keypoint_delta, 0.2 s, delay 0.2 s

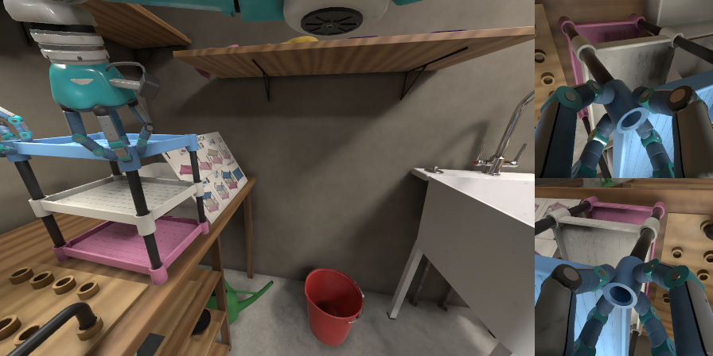R -239 57 298, -6 94 32, -84 12 -53, 24, tips 0 -19 123, 20 0 123, 0 18 123, -19 0 123. L -518 60 361, 28 87 41, -57 -20 80, 24, tips 0 19 123, 21 0 123, 0 -18 123, -21 0 123. Base. Head -21 20. Camera 348, 0 34 94, 100 0 0

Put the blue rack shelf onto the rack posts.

R500500501505500502497502497t500498500i502500500m500502500r498500500 L500499501497501503502502495t500502500i502500500m500498500r498500500 E500500
